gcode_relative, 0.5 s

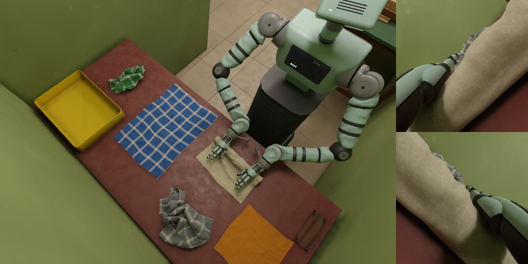R 550 -72 -4, 46 -3 -89, 88 -7 46, 25, tips 47 87 62, 23 120 82, 3 129 85. L 565 118 -2, 47 -4 -88, -88 7 -47, 23, tips 46 -87 62, 22 -118 84, 3 -129 85. Base. Camera 927 111 1178, -30 -27 -91, -68 73 1

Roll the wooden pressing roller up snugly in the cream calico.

T1 G91 G1 X0.0 Y0.0 Z0.0 A0.0 B0.0 C0.0 S25.3
T1 M100 (thumb) -1.7 0.0 -0.1
T2 G91 G1 X-0.1 Y-0.1 Z-1.9 A0.0 B0.0 C0.0 S23.4
